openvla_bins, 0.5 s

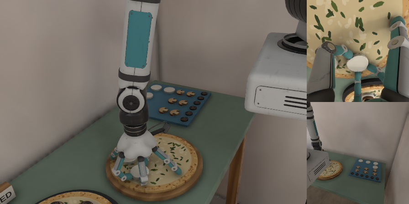R -40 206 783, 5 88 47, -37 45 -81, 49, tips 0 -33 133, 106 -34 135, 19 26 133, -19 26 133, -106 -34 135. Base. Camera 574, -5 -88 -47

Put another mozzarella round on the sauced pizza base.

128 124 126 128 128 128 80 128 126 132 131 128 126 130 131 131 126 130 131 125 127 125 128 128 128
